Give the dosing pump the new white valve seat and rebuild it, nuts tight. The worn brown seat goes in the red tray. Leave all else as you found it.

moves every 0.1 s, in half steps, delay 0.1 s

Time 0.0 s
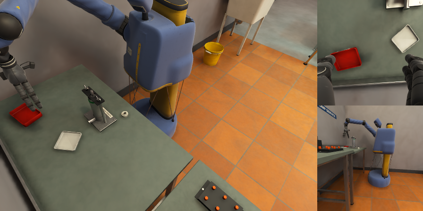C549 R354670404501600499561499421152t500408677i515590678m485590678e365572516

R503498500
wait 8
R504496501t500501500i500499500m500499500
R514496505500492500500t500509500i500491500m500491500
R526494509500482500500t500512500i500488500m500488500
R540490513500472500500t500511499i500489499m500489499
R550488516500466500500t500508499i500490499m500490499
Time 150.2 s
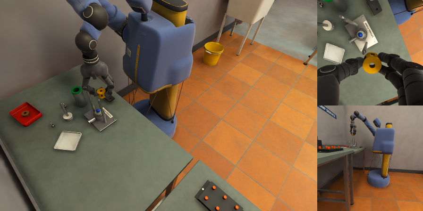C549 R435662408500600499597500523028t500476676i515526678m485526678e381560508

R443552535e442524523
R468582521e449538496
R486598510e457548477
R498606503e464554464
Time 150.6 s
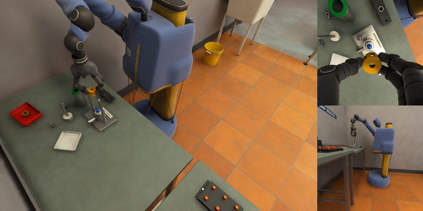C549 R424675414501600500597499523028t500476676i515526678m485526678e370567509

R502604501e466554461
R503596502e472550463
R504584501
R503560502
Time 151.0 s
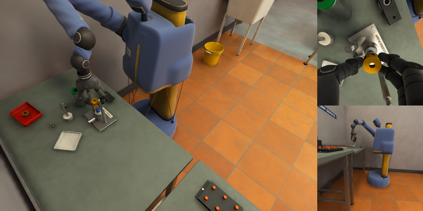C549 R424694414501600501597499523028t500476676i515526678m485526678e366575503

R503540500
R503518500
hold
hold
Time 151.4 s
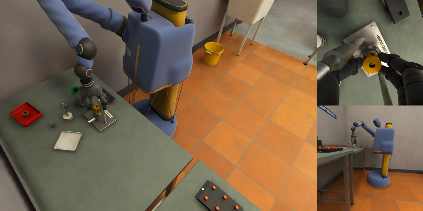C549 R424704415501600501597499523028t500476676i515526678m485526678e363581499

hold
hold
hold
R504498498
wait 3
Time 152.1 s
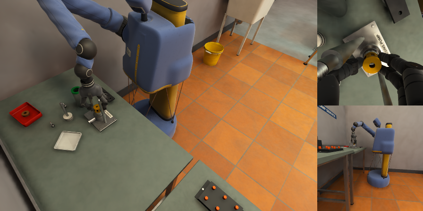C549 R424704414501600500597499523028t500476676i515526678m485526678e363581499

R501502498
R498506499
R500510500501500498500
R503510500
R503510500
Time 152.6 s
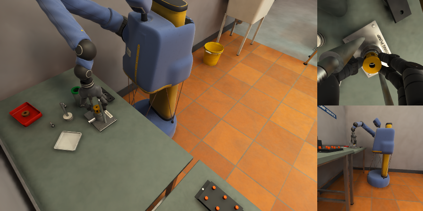C549 R424705414501600501597499523028t500476676i515526678m485526678e363582499

R503510500
hold
hold
hold
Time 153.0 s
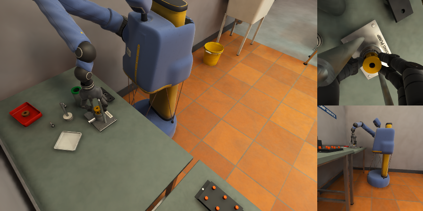C549 R424707414502600501597498523028t500476676i515526678m485526678e362583498

Rt500506499i500495499m500495499
R503496500t500501500i500499500m500499500
Rt500499500i500502500m500502500
R503496500t500498500i500503500m500503500
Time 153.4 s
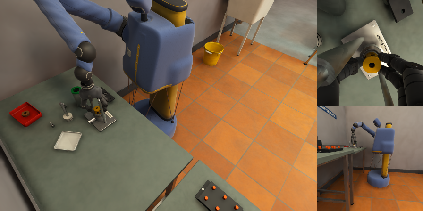C549 R424707414502600501597498523030t500474677i515527678m485526678e362583498

R503494500t500497500i500504500m500504500
R503490500t500501500i500499500m500499500
R503476500t500492500i500507500m500507500
R503458500t500486500i500511500m500511500e507478517
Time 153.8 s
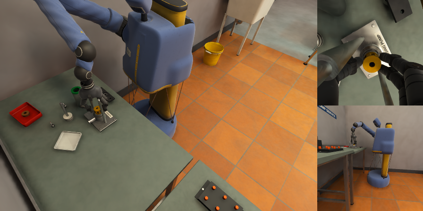C549 R424706414502600501597498523035t500472677i515530678m485529678e362583498

R501434498i500510500e513464526
R503412500e518456533
R500396500e522450538
R496392499e525448540
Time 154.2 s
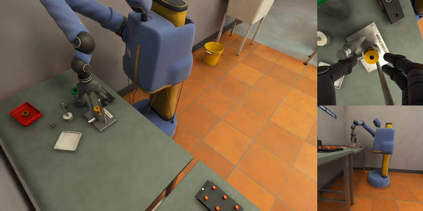C549 R424691414502600500597498523059t500459677i515540678m485540678e366573506

R480394498500500500500e523450543
R461404497
R432428496
R410456495
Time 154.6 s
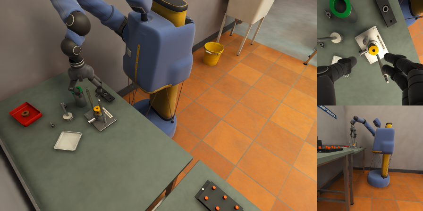C549 R419672414502600500597498523059t500458677i515540678m485540678e369565513

R396486495499500502500
R393504495e477506523
R395520496e477512515
R399528497
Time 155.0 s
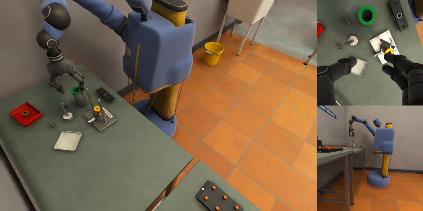C549 R398668413502600500597498523059t500458677i515540678m485540678e366564520

R416550497
R436570496
R467570498499500504500
R488554499
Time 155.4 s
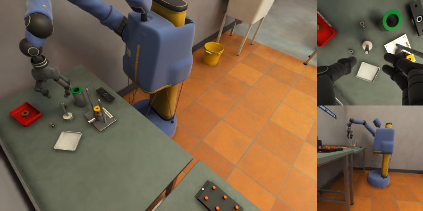C549 R380678412502600500597498523059t500458677i515540678m485540678e359570520

R503526500
hold
hold
hold
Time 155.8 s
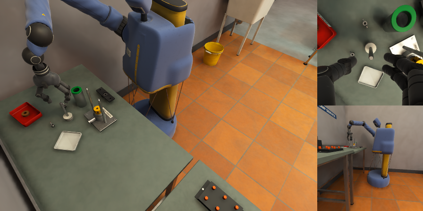C549 R378685412500600500597500523059t500458677i515540678m485540678e356574519

R502516501e492508497
R503538502e486518492
R503564502e476534485
R503580502e471546479
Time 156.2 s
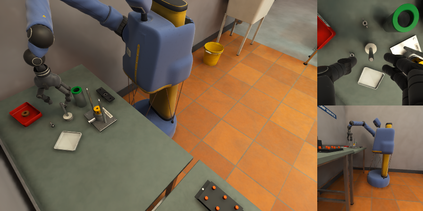C549 R378690412500600499597500523059t500458677i515540678m485540678e354577517

R503588500e467550477
R503586500498500499500e470550476
R504582501e473548479
R503576502
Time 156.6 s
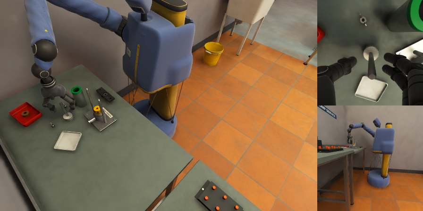C549 R378709412501600500597499523059t500458677i515540678m485540678e348586513

R502558501
R503536500
R503516500
hold
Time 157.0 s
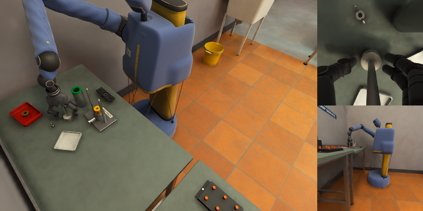C549 R378720412501600499597499523059t500458677i515540678m485540678e345592510

R503498500
Rt500506500i500495500m500495500
hold
Rt500506500i500495500m500494500
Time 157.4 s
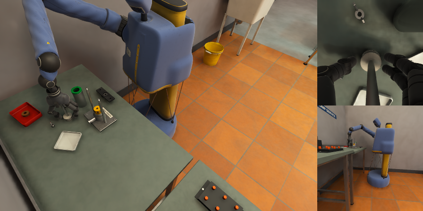C549 R378720412501600499597499523054t500461677i515538678m485538678e345592510

Rt500506500i500495500m500494500
Rt500506500i500495500m500494500
Rt500506500i500495500m500494500
Rt500501500i500494500m500499500
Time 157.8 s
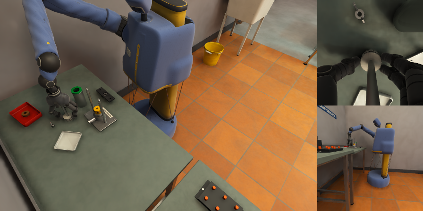C549 R378720412501600499597499523042t500467678i515532679m485532679e345592510

Rt500509497i500494498m500493498
Rt500517494i500489496m500487496
Rt500521493i500486496m500484496
Rt500516495i500489497m500488497
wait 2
R503484500
R503464500
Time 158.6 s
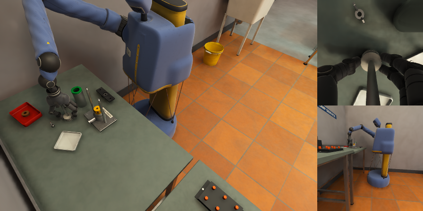C549 R378720412501600499597499523040t500469677i515531678m485531678e345592510

R503430500t500517495i500488497m500487497e518464516
R503402500t500518494i500487497m500486496e527448521
R509388501t500520493i500485496m500484495e533444523
R516384499t500522492i500484495m500483495e535444523
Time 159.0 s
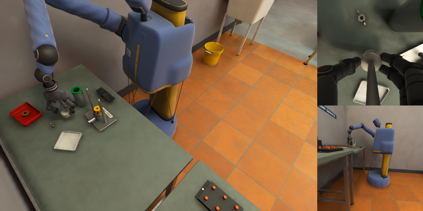C549 R378705412501600499597499523040t500469677i515531678m485531678e350582516

R530388499e540446516
R544392500e542448513
R560402501e544454507
R573408501e546456501
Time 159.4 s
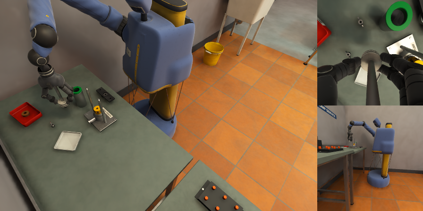C549 R385683413501600499597499523039t500469677i515531678m485531678e359570520

R586420503e545462495
R596434502e545468492
R603448504
R605462504
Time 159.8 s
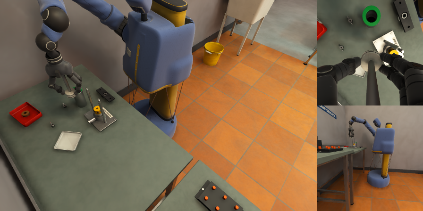C549 R403667414501600499597500523039t500469677i515531678m485531678e368563519

R596494502
R585530501
R558570502e489532457
R533596502e477544457
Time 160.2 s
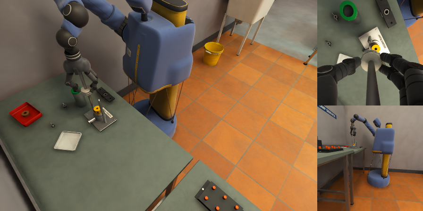C549 R421669414500600499597500523039t500469677i515531678m485531678e371564512

R514608500e467554457
R506604502
R503578502500500500500
R504550501
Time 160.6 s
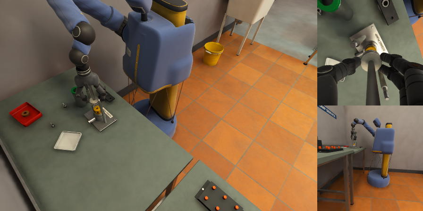C549 R424691414501600499597499523039t500469677i515531678m485531678e366575504

R503520500
R502504501
hold
hold
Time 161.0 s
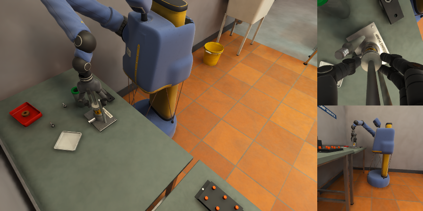C549 R424695415501600499597499523039t500469677i515531678m485531678e365576503

R502500497498500499500
R502504497
R503506500498500499500
R503506500
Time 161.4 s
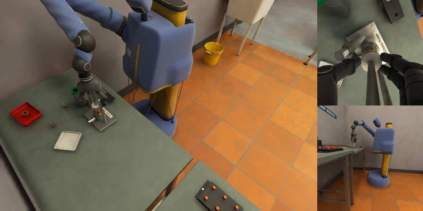C549 R424696414501600499597499523039t500469677i515531678m485531678e363577503

R503504500
hold
hold
Rt500517495i500488497m500487497
R503496500t500506499i500496499m500495499
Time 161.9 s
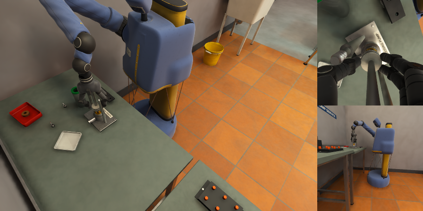C549 R424697414502600498597499523040t500469677i515531678m485531678e363578503

Rt500499500i500501500m500501500
R503496500t500498500i500502500m500502500
R503494500t500497500i500503500m500503500
R503490500t500501500i500499500m500500499
R503478500t500496500i500504500m500504500
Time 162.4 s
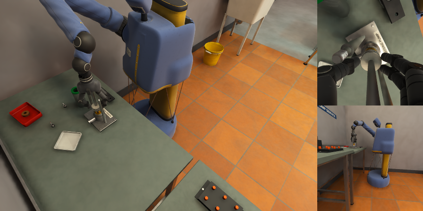C549 R424696414502600498597499523046t500466677i515534678m485534678e363577503

R503460500t500488500i500511500m500511500e510480517
R503430500e517464527
R502404501i500507500e524452535
R499388504e527448541
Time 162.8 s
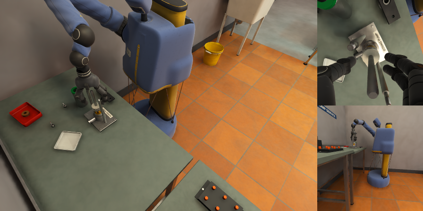C549 R424683414502600498597499523066t500455677i515544678m485544678e367570509

R491390509e526450546
R472398522e515456558
R454416536e501464567
R437444551
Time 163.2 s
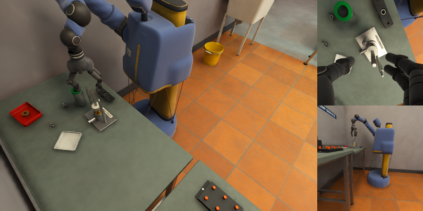C549 R420665418502600498597499523068t500454677i515544678m485544678e370562517

R432472557502500501500
R443492545
R460502533
R457514536503500502500e478504534
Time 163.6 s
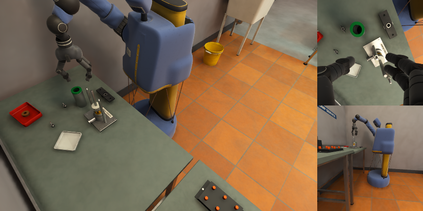C549 R407659428502600498597499523068t500454677i515544678m485544678e364560532

R444528548e466510544
R436550552e451524544
R441572549502500501500e445538532
R460590533e449546510
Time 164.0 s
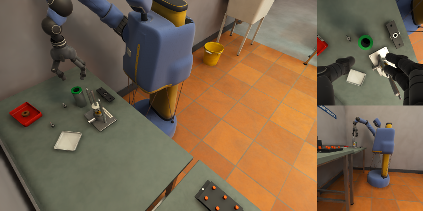C549 R395667437501600499597499523068t500454677i515544678m485544678e357562541

R482598519e453550491
R495582507e466542483
R500558503e476530485
R504528501
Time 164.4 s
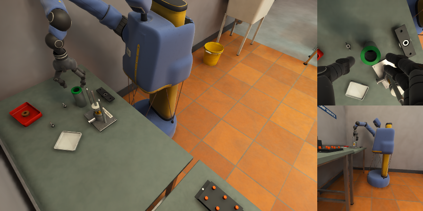C549 R390686441501600500597499523068t500454677i515544678m485544678e348571540

hold
hold
hold
R500510500
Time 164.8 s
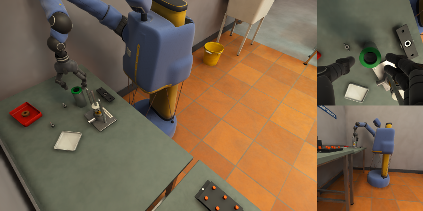C549 R390688441501600500597500523068t500454677i515544678m485544678e347573539

R497526500501500498500
R499544502
R500552500
R503544500
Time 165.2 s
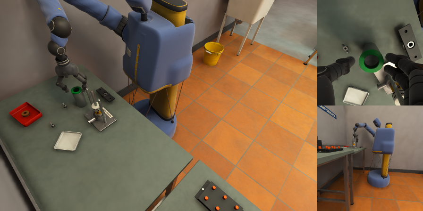C549 R389696441501600500597499523068t500454677i515544678m485544678e344578536

R504528501e491514491
R504512501
hold
hold
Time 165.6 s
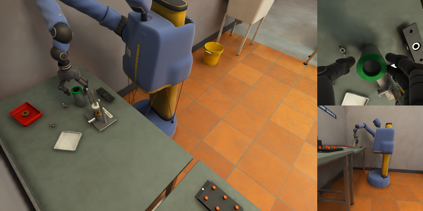C549 R389701441501600500597499523068t500454677i515544678m485544678e343580535

Rt500505500i500496500m500496500
Ri500495500m500495500
Rt500505500i500495500m500495500
Rt500506500i500495500m500495500
Rt500506500i500495500m500495500
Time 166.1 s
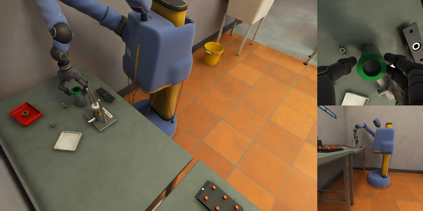C549 R389701441501600500597499523058t500459677i515540678m485540678e343580535

Rt500506500i500495500m500499500
Rt500506500i500501500
Rt500505498i500496499m500495499
Rt500512496i500489498m500488498
Rt500520494i500482496m500482496
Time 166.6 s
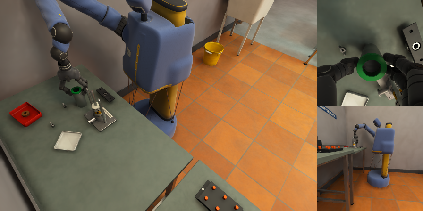C549 R389701441501600500597499523049t500465677i515536678m485538678e343580535

Rt500522493i500482495m500481495
Rt500523493i500482496
Ri500483496m500482496
R503496500
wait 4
R503494500
hold
hold
R503480500
R503462500
R503430500
